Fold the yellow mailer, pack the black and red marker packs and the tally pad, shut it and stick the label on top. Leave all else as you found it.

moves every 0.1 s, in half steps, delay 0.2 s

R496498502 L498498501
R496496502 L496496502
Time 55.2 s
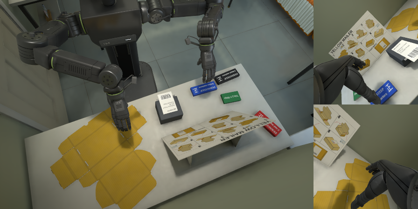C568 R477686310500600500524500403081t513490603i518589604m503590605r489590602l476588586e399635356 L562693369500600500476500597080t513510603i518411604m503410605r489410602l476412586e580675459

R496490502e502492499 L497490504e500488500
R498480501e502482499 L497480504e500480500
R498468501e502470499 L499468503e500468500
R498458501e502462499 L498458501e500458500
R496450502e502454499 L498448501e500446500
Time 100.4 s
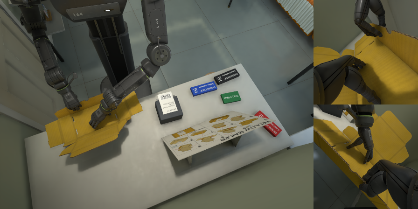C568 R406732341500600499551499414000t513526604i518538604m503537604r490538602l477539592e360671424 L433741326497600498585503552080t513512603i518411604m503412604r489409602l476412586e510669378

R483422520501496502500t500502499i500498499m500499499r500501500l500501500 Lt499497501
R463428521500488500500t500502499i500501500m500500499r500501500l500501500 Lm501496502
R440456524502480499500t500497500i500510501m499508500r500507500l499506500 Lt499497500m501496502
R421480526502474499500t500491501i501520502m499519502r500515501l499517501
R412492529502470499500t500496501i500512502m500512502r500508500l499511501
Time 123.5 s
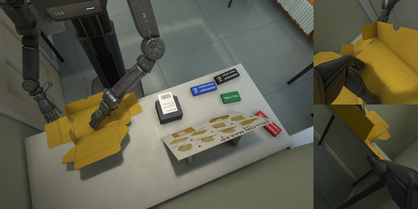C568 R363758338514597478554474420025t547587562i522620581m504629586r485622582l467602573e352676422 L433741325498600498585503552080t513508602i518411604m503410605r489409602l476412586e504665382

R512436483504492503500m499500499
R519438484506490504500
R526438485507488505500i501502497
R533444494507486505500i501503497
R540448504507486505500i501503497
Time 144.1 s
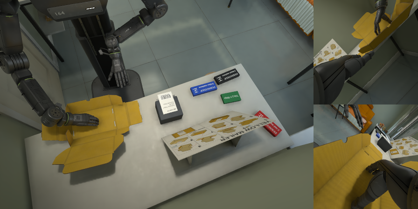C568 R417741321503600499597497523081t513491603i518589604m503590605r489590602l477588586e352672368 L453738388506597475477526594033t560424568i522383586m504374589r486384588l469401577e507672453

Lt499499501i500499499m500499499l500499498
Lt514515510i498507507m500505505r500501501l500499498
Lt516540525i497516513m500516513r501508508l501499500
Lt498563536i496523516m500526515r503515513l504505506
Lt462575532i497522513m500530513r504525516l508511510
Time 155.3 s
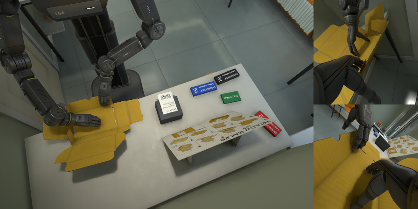C568 R420741321504600499598496519081t513488603i517589604m504586605r489590602l477588586e354673368 L437737358500600500524501597080t513510603i518409603m503410605r489410602l476413586e504679424

Rt496518503m501489503 L560466476502532499500i500508503
Rm501490503 L588460475500540500500i500507502
Rt496516503 L603462477500538500500i499501501
Rt495515503m501490503 L606470462501526502500i499496499
Rt495514503m501491503 L605476438i499494498
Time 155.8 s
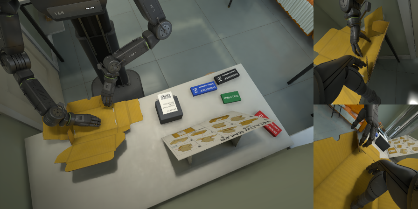C568 R420741321504600499598496519081t513489603i517589604m504587605r489590602l477588586e353673368 L448731355500600500541500591080t513510603i518417606m503410605r489410602l476413586e519671419

Rt495513502m501492503 L598478415501500502500e555446450
L591478400500494500500
Rt495512502m501493503 L582480391502492499500
Rm501494503 L575484386500492500500
Rt495511502m501495503 L564494378500494500500
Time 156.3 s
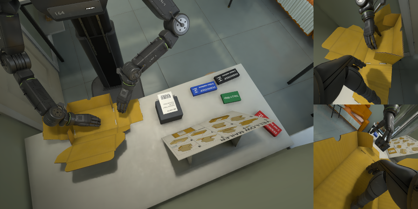C568 R420741321505600500598495519081t513489603i517589604m503586606r489590602l477588586e353673368 L469726340500600500547500588080t513511603i517415605m503410605r489410602l476413586e532659409

Rt495510501 L551506380
Rt494509501m501496502 L527532412
Rt494508501m501497502 L506558450
Rt494506500m501497502 L489578483
Rt494505500m501497502 L483576497
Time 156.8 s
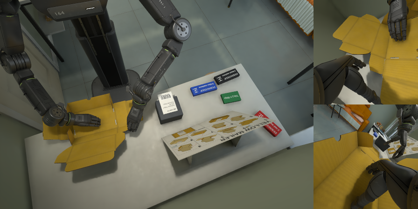C568 R419741321505600500598495519081t513489603i517589604m504587606r489590602l477588586e353673368 L480726318499600500544500590080t513511603i517415605m503410605r489410602l476413586e529656396

Rm501498502 L481540516499504498500
Rt493505500 L480496531499508498500
Rm501499501 L474468542500510500500i501496499
Rm501500501 L468460543502512499500i502496499
Rt492506500 L455462536502512499500i503495498
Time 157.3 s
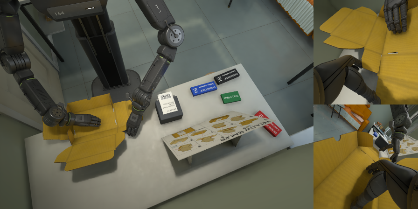C568 R420741321505600500598496519081t513489603i517589604m504587606r489590602l477588586e353673368 L477736317500600500546500589080t513511603i516414605m503410605r489410602l476413586e524661395

Rm501501501 L446468530502510499500
Rm501502501 L437482521500504500500
Rt492506500 L431494515501496502500
Rm501502502 L427504506501486502500i502496498
Rm501503502 L426512499500480500500i502495498e443540498
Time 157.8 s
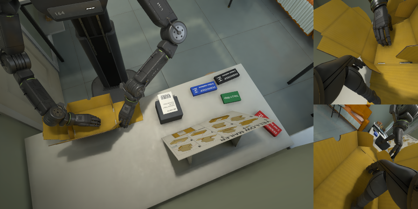C568 R420741321504600500598496519081t513489602i517589604m504587605r489590602l477588586e353673368 L468729326501600500551500586080t513511603i518413605m503411605r489410602l476413586e526661399

Rt494506500 L424520491500476500500i502494498
Rm501504501 L427526485500474500500
Rm501504501 L435532474502472499500i500498499m503497500
Rm501504501 L447534471502470499500i499500500m501499500
Rm501504501 L466526477500478500500
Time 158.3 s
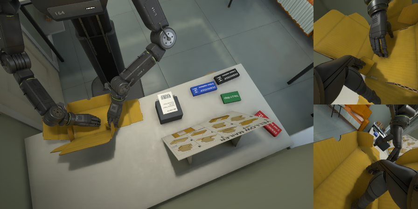C568 R419741321504600499598496519081t512489602i517589604m503588605r489590602l477588586e353673368 L451732325499600500536500593080t513511603i519409604m503410605r489410602l476413586e510672399

Rt495505500 L484516486i499501500m500501500
hold
Rm500504501 Li500501500r501498499
hold
Rt495505501m500505501
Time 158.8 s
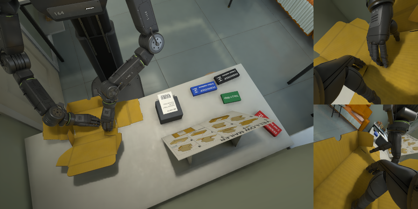C568 R419741321504600499598497519081t512490602i517589604m504589605r489590602l477588586e353673368 L445736322499600500524500597080t513510603i518411604m504410605r489411603l476413586e502674398

L502502499502500499500
Rt496505501 L514492506502508499500
L534478519500522500500
Rm501506501 L558456527500534500500r499499500
L575438525500538500500r499500500
Rm501506500 L573418515503532501500
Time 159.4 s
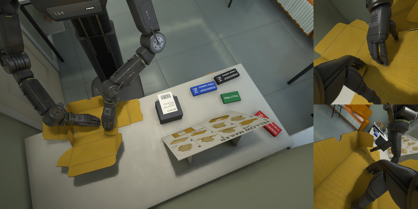C568 R419741321504600499598496519081t513490602i517589604m503589605r489590602l477588586e353673368 L448733324500600500532500595080t513510603i518411604m504411605r490409602l476413586e509672399

Rm500507500 L553400507503522501500
L531406520499506503500e563456509
L516434550495492503500
L510468582491480505500
L509492606489472505500
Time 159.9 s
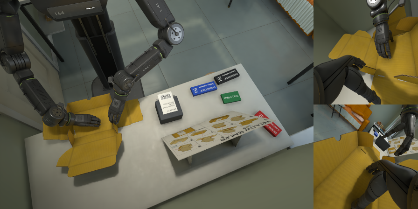C568 R419741321504600500598496519081t513490602i517589604m504589606r489590602l477588586e353673368 L460715329500600499547501588080t513510603i518411604m504411605r489409602l476413586e527661401

L509504619487468505500
Rm500508499 L509508623487466505500
L506524618485464505500
L501552605487464505500
Rm500506500 L496578589486464503500e452518609
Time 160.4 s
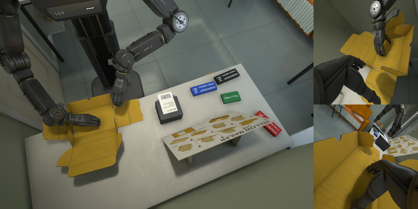C568 R419741321504600500598497519081t512490602i517589604m503590605r489590602l477588586e353673368 L462713352497599489527511596080t513510603i518411604m504411605r489409602l476413586e529664427

L492594582487464500500e439520596
L492598578487464500500
Rm500505500 L492600578487464500500
L492580564489472501500
L495548538
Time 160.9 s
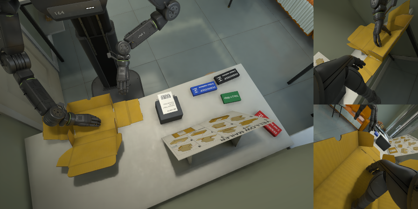C568 R419741321503600499598497519081t512490602i517589604m503591605r489590602l477588586e353673368 L461728370500598479502521598080t513510603i518411604m504411605r489409602l476413586e520667445

L499518512497494499500
Rt497504500m501504500
Rm501502501
Rt498505501m501500502
Rm500498502
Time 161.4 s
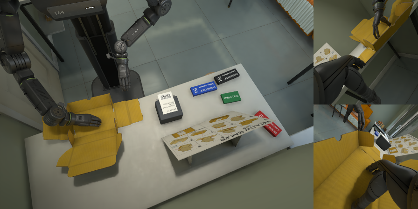C568 R419741321502600499598498519081t512489602i517589604m503595604r489590602l477588586e354673368 L460739378502596474490526596080t513510603i518411604m504411605r489409602l476413586e511669454

Rm500495502
Rm500494502 L499500498
Rm500492502
Rt498507501m500491502
Rm500490502 L498502496
Rm500489503
Rm500487503
Rm500486503 Li500501501
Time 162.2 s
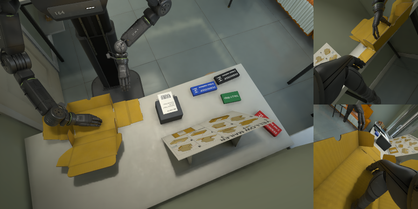C568 R420741321502600499598498520081t512488602i517589604m504596604r489590602l477588586e354673368 L460738379502596474490526596080t513510603i518411604m504411605r489409602l476413586e511669454

Rm500485503 Lt514493502i500496499m499497500
Ri501499500m500484503 Lt540468497i502485493m500488498r500494498l499498499
Rt498508502m500483504 Lt549442483i504474483m500476493r498484493l497496497
Rm500482503 Lt531426466i504475481m500469485r497479489l494490492
Rm500481503 Lt496432462m500475484r497478485l492486487
Rt499509502m500480503 Lt480457475i501494493l493488489
